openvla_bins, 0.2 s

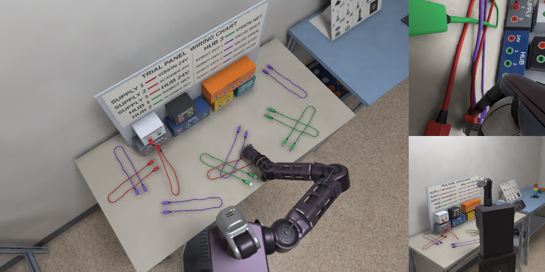R 224 64 1386, 22 -40 89, -96 -26 12, 2, tips 13 29 104, 13 50 105, 5 37 55, -8 35 49, -18 35 44. Base. Camera 1322, -1 -38 -92

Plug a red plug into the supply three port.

126 122 117 128 128 127 0 128 129 128 128 127 128 128 128 127 128 129 127 128 128 128 128 128 128
